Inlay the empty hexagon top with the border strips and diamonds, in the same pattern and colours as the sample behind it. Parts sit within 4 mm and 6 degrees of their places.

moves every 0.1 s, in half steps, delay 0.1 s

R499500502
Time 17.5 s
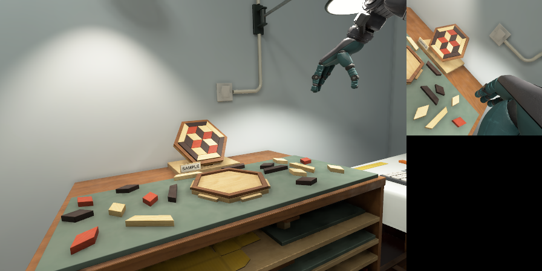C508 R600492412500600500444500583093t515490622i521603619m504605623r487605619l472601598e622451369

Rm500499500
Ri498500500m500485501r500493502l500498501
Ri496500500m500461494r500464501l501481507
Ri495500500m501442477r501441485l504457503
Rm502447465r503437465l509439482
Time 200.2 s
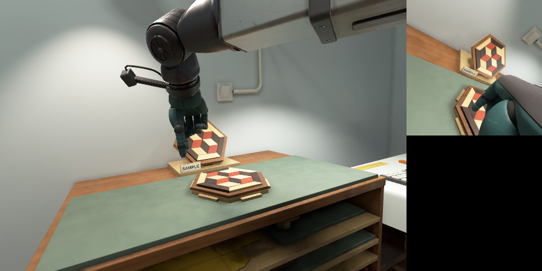C508 R488523365500600505507495600023t515518622i515576623m506536587r491531578l482533570e509473320

hold
hold
hold
hold
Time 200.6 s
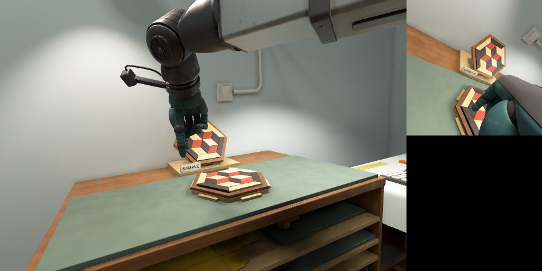C508 R488523365500600505507495600023t515518622i515576623m506536587r491531578l482533570e509473320

done
